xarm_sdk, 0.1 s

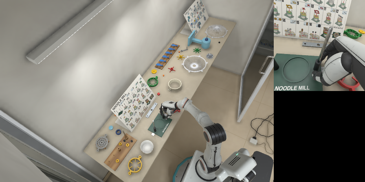R 526 -231 40, 14 35 -93, 92 -40 -1, 18, tips 22 39 176, 22 94 178, 9 62 105, -14 58 93, -30 55 85. Base. Camera 116 464 1527, 41 -44 -80, -85 -51 -16
arm.set_servo_cartesian([526.0, -230.6, 40.1, -179.3, -22.1, 66.5])
arm.set_gripper_position(110)
arm.move_thumb(21.7, 39.2, 176.1)
arm.move_index(21.8, 94.5, 178.0)
arm.move_middle(9.0, 61.8, 105.3)
arm.move_ring(-14.2, 57.7, 92.5)
arm.move_little(-30.2, 55.3, 84.9)
base.move(0.0, 0.0, 0.0)

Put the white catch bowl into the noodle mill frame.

arm.set_servo_cartesian([522.1, -239.0, 52.5, -179.3, -22.1, 66.4])
arm.move_thumb(21.9, 40.0, 176.2)
arm.move_index(21.7, 94.1, 178.1)
arm.move_middle(8.8, 61.5, 104.7)
arm.move_ring(-14.2, 56.8, 93.8)
arm.move_little(-29.6, 55.4, 84.9)
